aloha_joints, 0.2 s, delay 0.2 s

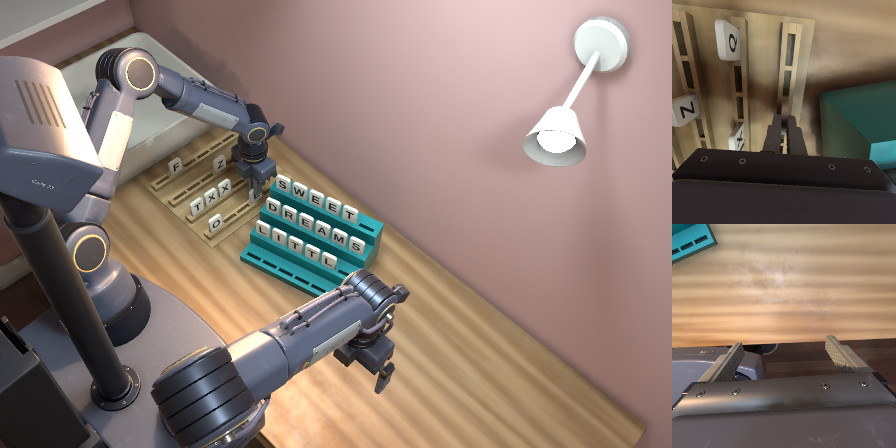R joints 4 -15 -8 126 -24 67 -3, 261 -321 281, 0 0 -100, 0 -100 0, 110. L joints 11 53 12 86 -41 49 23, 537 219 64, 0 0 -100, -3 -100 0, 7. Torso joints 529. Base. Camera -168 -573 1342, 48 36 -80, 66 -75 6
[0.196, 0.922, 0.211, 1.495, -0.714, 0.848, 0.409, 0.06, 0.075, -0.260, -0.132, 2.196, -0.412, 1.163, -0.047, 1.00, 0.529, 0.000, 0.000, 0.000]

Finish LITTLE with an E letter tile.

[0.178, 0.822, 0.242, 1.499, -0.663, 0.946, 0.380, 0.00, 0.075, -0.262, -0.133, 2.197, -0.412, 1.163, -0.047, 1.00, 0.529, 0.000, 0.000, 0.000]
